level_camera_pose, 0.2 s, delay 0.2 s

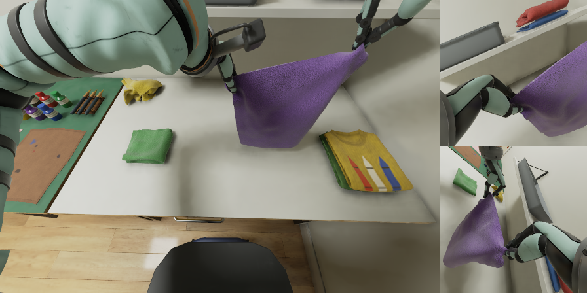R 227 107 269, 12 97 20, -72 -5 69, 0, tips 12 35 104, 19 40 105, 4 31 101. L 28 194 281, 43 90 9, 1 10 -100, 0, tips 11 -30 105, 18 -41 105, 3 -39 105. Base. Head 0 41. Camera 1225, 0 84 54, 100 0 0
R557527317512597520428495569000t500500500i500500500m500500500 L507548320543590509501510400000t500500500i500500500m500500500 B500500500 E500500

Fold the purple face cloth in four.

R562532316518598512420507560000t507538474i494471481m501493496 L509539317528596510501510401000t505469485i497521489m501508495
